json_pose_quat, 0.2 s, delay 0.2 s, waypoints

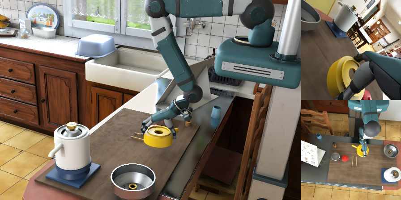R 355 68 95, 6 -6 -100, 96 28 4, 96, tips 16 -19 119, 21 114 120, 4 113 123. Camera -49 1162 750, 35 -85 -39, -91 -40 6
{"arm": {"position": [0.355, 0.068, 0.095], "rotation": [0.044, 0.599, 0.800, -0.006], "gripper": 0.096, "thumb": [0.016, -0.019, 0.119], "index": [0.021, 0.114, 0.120], "middle": [0.004, 0.113, 0.123]}}

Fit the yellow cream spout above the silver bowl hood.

{"arm": {"position": [0.394, 0.118, 0.140], "rotation": [0.045, 0.550, 0.834, -0.004], "thumb": [0.014, -0.012, 0.121], "index": [0.020, 0.106, 0.123], "middle": [0.005, 0.105, 0.124]}}
